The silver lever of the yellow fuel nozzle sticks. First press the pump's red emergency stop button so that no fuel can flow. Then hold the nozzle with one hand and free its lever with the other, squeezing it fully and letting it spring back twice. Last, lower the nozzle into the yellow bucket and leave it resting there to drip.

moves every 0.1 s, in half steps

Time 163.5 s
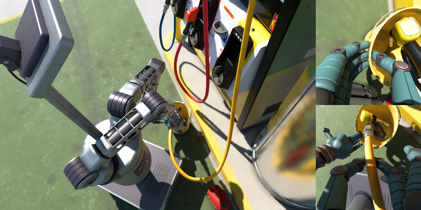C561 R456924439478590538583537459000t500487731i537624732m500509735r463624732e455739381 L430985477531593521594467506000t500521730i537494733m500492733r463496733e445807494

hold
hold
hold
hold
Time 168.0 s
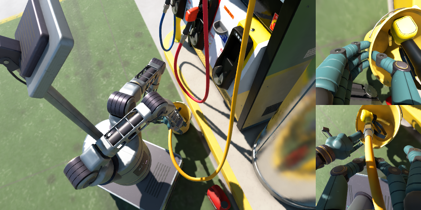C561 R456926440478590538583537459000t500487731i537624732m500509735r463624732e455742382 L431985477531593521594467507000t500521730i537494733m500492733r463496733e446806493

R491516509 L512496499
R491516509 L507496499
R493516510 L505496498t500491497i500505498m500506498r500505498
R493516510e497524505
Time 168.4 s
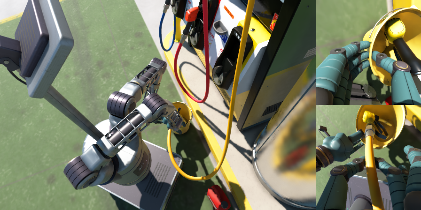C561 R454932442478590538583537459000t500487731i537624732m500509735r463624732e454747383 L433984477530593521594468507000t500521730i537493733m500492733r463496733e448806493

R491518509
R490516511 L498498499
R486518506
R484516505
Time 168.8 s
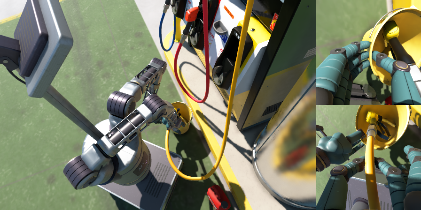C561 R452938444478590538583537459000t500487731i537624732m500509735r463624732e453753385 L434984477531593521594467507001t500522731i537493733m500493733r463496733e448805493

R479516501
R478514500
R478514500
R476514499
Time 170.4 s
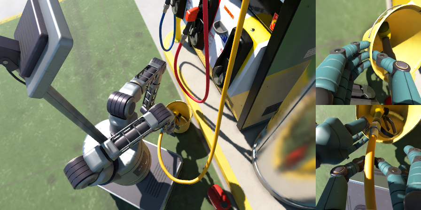C561 R439951444479590539583537458000t500487731i537624732m500508734r463624732e457766379 L434984477531593522594467508001t500523732i537492733m500494733r463500732e448805493

Re502506496 Lr500500499
Re514514480
Re516514477
Re511512483
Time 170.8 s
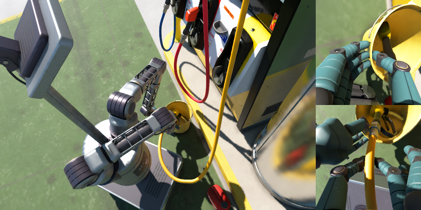C561 R439951444480590538583537458000t500487731i537624732m500508734r463624732e461768373 L434984477531593522594467508001t500523732i537492733m500494733r463499732e448805493

Re505508489
Re503510495
R495500502501496498500e501510498
R496500504500492496500e495506506
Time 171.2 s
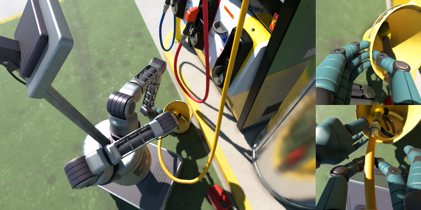C561 R439951444480590538584536459000t500487731i537624732m500508734r463624732e465771367 L434984477531593522594467508001t500523732i537492733m500494733r463499732e448805493

R498502508500486491500 Lt500487495r500502500
R501506512501478485500
R500512513501472480500
R503512517502470479500
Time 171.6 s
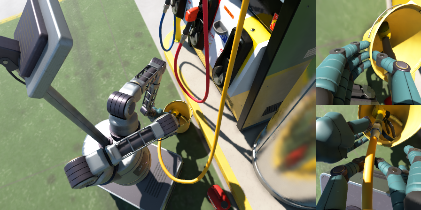C561 R440953445483591537591529469000t500487731i537624732m500508734r463624732e465773366 L434984477531593522594467508001t500523732i537492733m500494733r463500732e448805493

R505510518502472479500
R506510519501472480500
R507508517502478483500
R505504516500484487500
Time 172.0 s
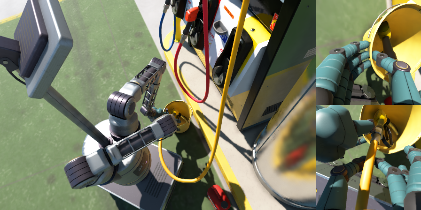C561 R442955448489593535598516489000t500487731i537624732m500508734r463624732e464776367 L434984478531593522594467508001t500523732i537491734m500494733r463501732e447805493

R508498511499490493500 Li500509496r500500499
R515486510
R522476504
R526466502
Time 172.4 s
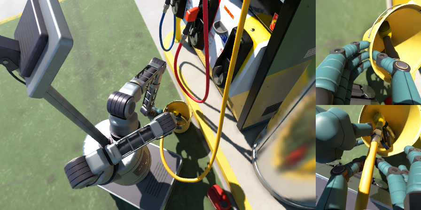C561 R446954450491593535599512494000t500487731i537624732m500508735r463624732e463773370 L434984477531593521594467508001t500523732i537492733m500494733r463500732e448805493

R525462499
R521460497
R516466495 L496498503500506500500
R511472496 L495498506500510500500
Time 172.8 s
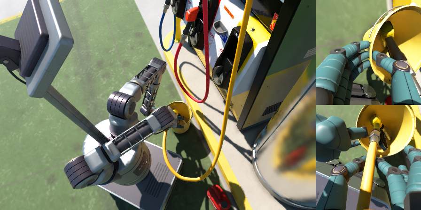C561 R450948449491594534599512494000t500487731i537624732m500509735r463624732e461765375 L433984477531593521594467506000t500522731i537493733m500494733r463499732e448805493

R508478497 L494498513500516500500
R505480498 L493498519501520498500
R503482499 L491498522501524498500
R503482499 L491498522500526500500
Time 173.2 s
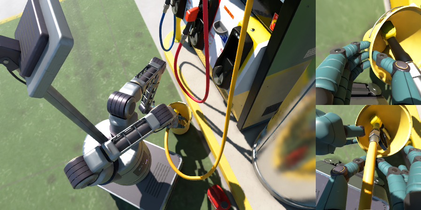C561 R452946449491594534599512494000t500488731i537624732m500509735r463624732e460762376 L432984480534593516594467494000t500522731i537493733m500494733r463499732e447805494

R503484499 L494498521500522500500
R503486499 L498498517503516499500
L499498511503510499500
hold
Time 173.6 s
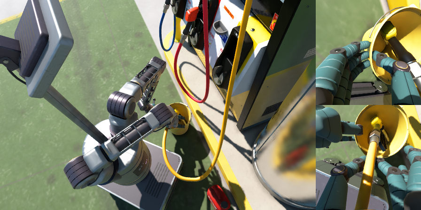C561 R452945449491594534599512494000t500487731i537624732m500509735r463624732e460761376 L431984483535593512593467483001t500522731i537493733m500493733r463498732e447804494

R501488498
hold
hold
hold
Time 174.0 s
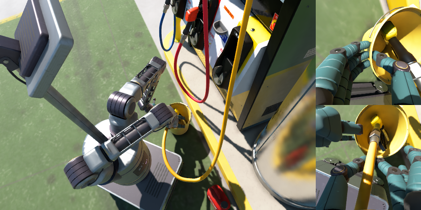C561 R452945449491594534599512494000t500487731i537624732m500509735r463624732e460761376 L431984483535593512593467482001t500522731i537493733m500493733r463498732e447804494

hold
hold
hold
hold
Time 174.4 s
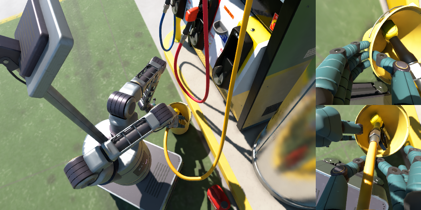C561 R452945449491594534599512494000t500487731i537624732m500509735r463624732e460761376 L432984483535593513593467483001t500522731i537493733m500493733r463498732e447804494

hold
hold
hold
hold
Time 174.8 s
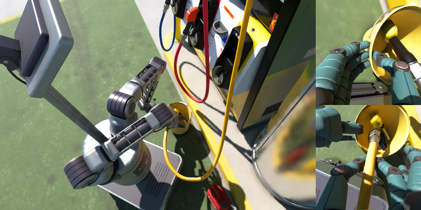C561 R452945449491594534599512494000t500487731i537624732m500509735r463624732e460761376 L431984483535593513593467483001t500522731i537492733m500493733r463498732e447804494

hold
hold
hold
hold
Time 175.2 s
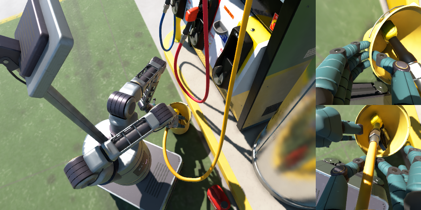C561 R452945449491594534599512494000t500487731i537624732m500509735r463624732e460761376 L431984483535593513593467483001t500522731i537493733m500493733r463498732e447804494

hold
hold
hold
hold
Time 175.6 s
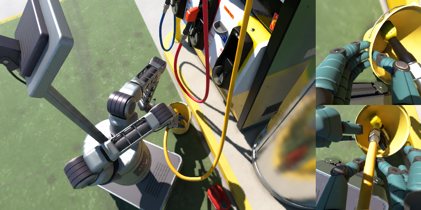C561 R452945449491594534599512494000t500488731i537624732m500509735r463624732e460761376 L431984483535593513593467483001t500522731i537493733m500493733r463498732e447804494

hold
hold
hold
hold
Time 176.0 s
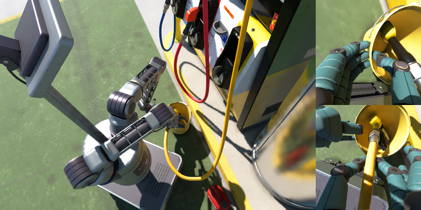C561 R452945449491594534599512494000t500488731i537624732m500509735r463624732e460761376 L431984483535593513593467483001t500522731i537493733m500493733r463498732e447804494

hold
hold
hold
hold
hold
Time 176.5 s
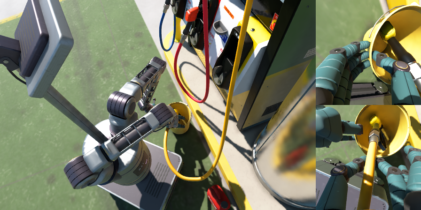C561 R452945449491594534599512494000t500488731i537624732m500509735r463624732e460761376 L431984483535593513593467483001t500522731i537493733m500493733r463498732e447804494

hold
hold
hold
hold
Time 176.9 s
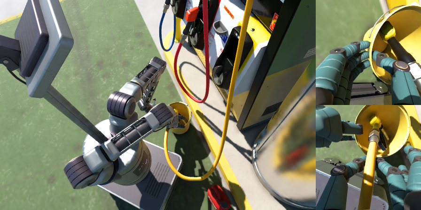C561 R452945449491594534599512494000t500488731i537624732m500509735r463624732e460761376 L431984483535593513593467483001t500522731i537493733m500493733r463498732e447804494

hold
hold
hold
hold
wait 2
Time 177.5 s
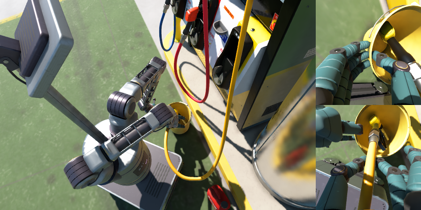C561 R452945449491594534599512494000t500488731i537624732m500509735r463624732e460761376 L431984483535593513593467483001t500522731i537493733m500493733r463498732e447804494

Lt500487495i500506498m500503499
hold
hold
hold
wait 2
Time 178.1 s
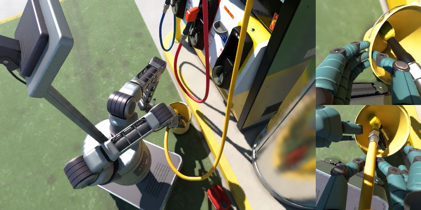C561 R452945449491594534599512494000t500488731i537624732m500509735r463624732e460761376 L431984483535593513593467483000t500522731i537492733m500493734r463498732e447804494

hold
hold
hold
hold
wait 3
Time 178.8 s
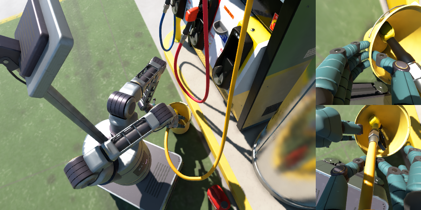C561 R452945449491594534599512494000t500488731i537624732m500509735r463624732e460761376 L431984483535593513593467483000t500522731i537492733m500493734r463498732e447804494

hold
Rm500464480
hold
hold
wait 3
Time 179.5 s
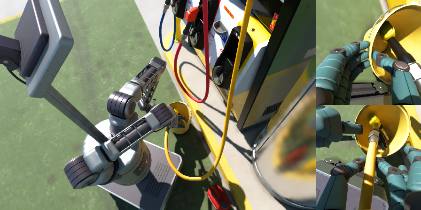C561 R452945449491594534599512494000t500488731i537624732m500509735r463624732e460761376 L431984483535593513593467483000t500522731i537492733m500493734r463498732e447804494

hold
hold
hold
hold
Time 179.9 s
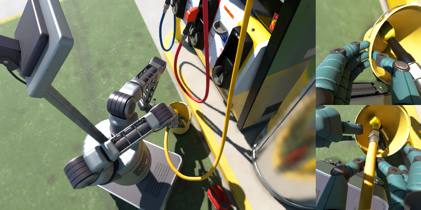C561 R452945449491594534599512494000t500488731i537624732m500509735r463624732e460761376 L431984483535593513593467483000t500522731i537492733m500493734r463498732e447804494

hold
hold
hold
hold
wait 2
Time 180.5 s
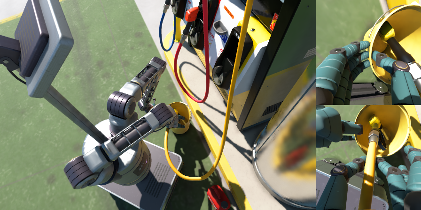C561 R452945449491594534599512494000t500488731i537624732m500509735r463624732e460761376 L431984483535593513593467483000t500522731i537492733m500493734r463498732e447804494

hold
hold
hold
hold
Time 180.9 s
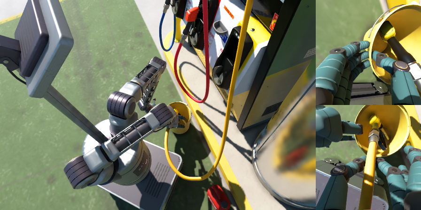C561 R452945449491594534599512494000t500488731i537624732m500509735r463624732e460761376 L431984483535593513593467483000t500522731i537492733m500493734r463498732e447804494

hold
hold
hold
hold
hold
